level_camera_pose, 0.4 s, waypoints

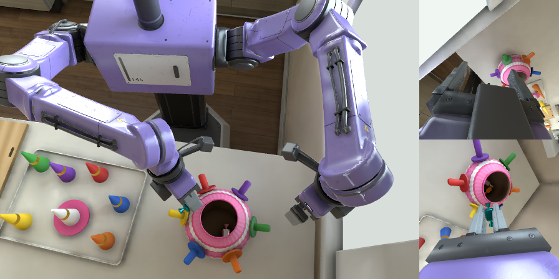R -48 702 140, 29 91 -30, 60 -42 -68, 19. L 195 634 124, 0 100 0, -80 0 -60, 94. Base. Camera 927, -1 93 38, 100 1 0
R488676285529591470560458432019 L549658281500600500420500440094 B500500500

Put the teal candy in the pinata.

R499679283530590468559456432018 L549659281500600501420500440094
